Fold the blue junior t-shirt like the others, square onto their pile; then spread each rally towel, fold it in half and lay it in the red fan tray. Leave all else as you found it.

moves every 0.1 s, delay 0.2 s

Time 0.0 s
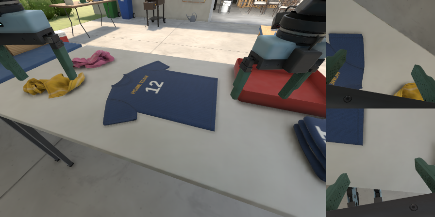C544 R561553312500600500600500500110e622515268 L432545320500600499400500499110e384510264 E499544

hold
E491501
E467502
E434504
E401507
E377508
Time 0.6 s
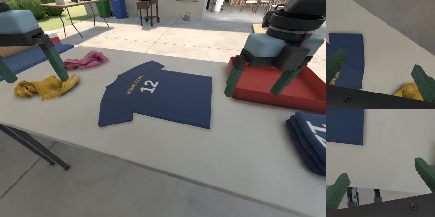C545 R558552314500600500600500504110e620515272 L428544317500600499400500495110e382510260 E497545

E365509
E369509
E387508
E418506
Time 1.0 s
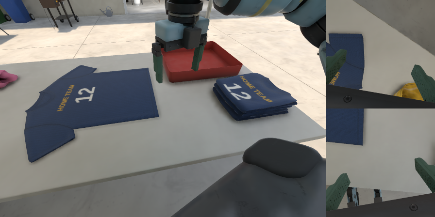C547 R505552331500600500583500555110e580514328 L394544266500600499417500444110e384509193 E466547

hold
hold
hold
hold
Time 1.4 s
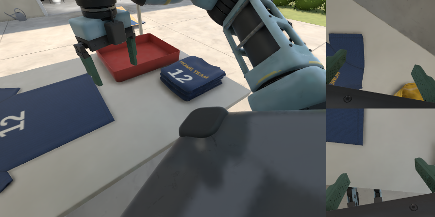C548 R471551327500600500560500580110e543514349 L388543228500600499441500419110e403509156 E446548

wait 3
B501501499
B503504496
B508509492
B513514487
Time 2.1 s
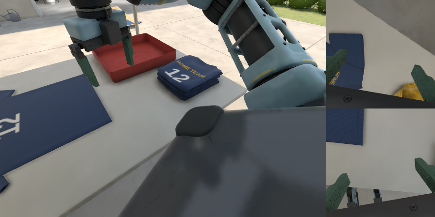C548 R470551326500600500559500581110e541514349 L388543226500600499442500418110e404509155 E445548

B518519482
B522524477
B526528474
B528531471
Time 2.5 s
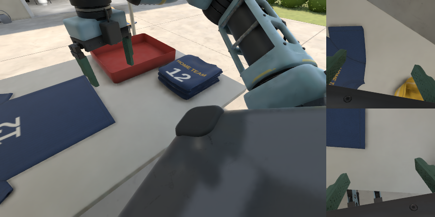C548 R470551326500600500559500581110e542514350 L388543226500600499442499418110e406509154 E445548

B531533469
B532534467
B533535466
B534536466
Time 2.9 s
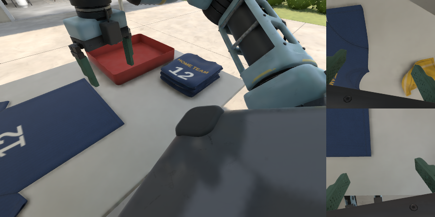C548 R470551326500600500559500581110e541514349 L388543226500600499442500418110e404509155 E445548

B533535466
B532533468
B529531470
B527529473
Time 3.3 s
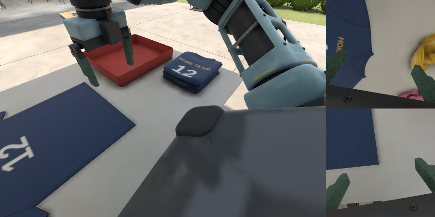C548 R470551326500600500559500581110e542514350 L388543226501600499442500418110e408509154 E445548

B523525476
B519521480
B515516484
B510511489
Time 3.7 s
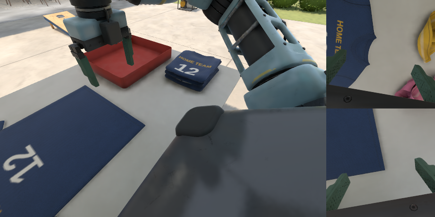C548 R470551326500600500559500581110e542514349 L388543226501600499442500418110e405509155 E445548

B505506494
hold
hold
hold
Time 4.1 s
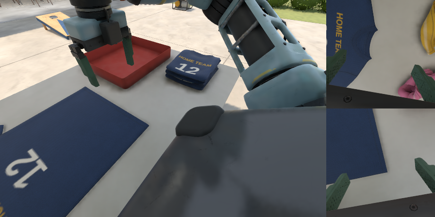C548 R470551326500600500559500581110e542514349 L388543226501600499442500418110e405509155 E445548

hold
hold
E507500
E529501
E562502
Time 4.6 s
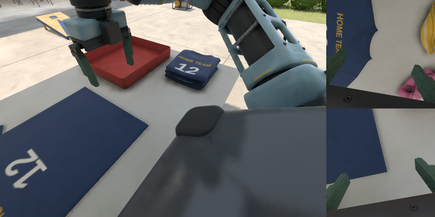C548 R470551326500600500559500581110e541514349 L388543226500600499442500418110e404509155 E445548

E596503
E622504
E635505
E634505
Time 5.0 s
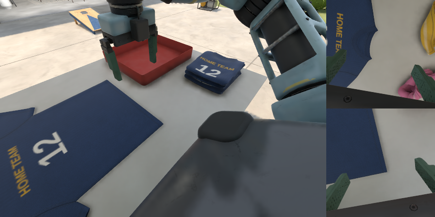C548 R490551331500600500574500567110e565514338 L389543250500600499426500432110e391509177 E457548

E618504
E589503
E553502
hold
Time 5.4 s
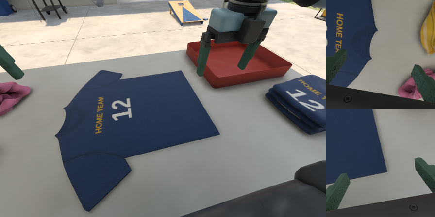C550 R546551322500600500599500517110e613513288 L418543308500600499402500482110e380508245 E489550

hold
hold
hold
hold
